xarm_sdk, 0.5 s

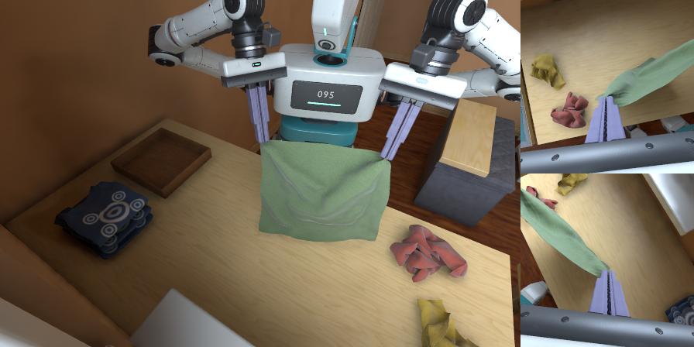R 427 -144 322, 29 19 -94, 54 -84 0, 2. L 434 130 322, 22 -11 -97, -42 -91 1, 2. Base. Camera 906 -59 690, -69 -13 -71, -18 98 0
right.set_servo_cartesian([427.3, -143.9, 321.9, 179.9, -20.4, 33.0])
right.set_gripper_position(14)
left.set_servo_cartesian([434.5, 129.6, 321.9, 179.7, -14.5, -25.0])
left.set_gripper_position(13)
base.move(0.0, 0.0, 0.0)

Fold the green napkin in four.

right.set_servo_cartesian([412.7, -148.5, 351.8, 180.0, -20.0, 34.2])
right.set_gripper_position(25)
left.set_servo_cartesian([412.8, 125.5, 352.5, 179.6, -14.0, -23.7])
left.set_gripper_position(19)
base.move(-0.2, 0.0, 0.0)
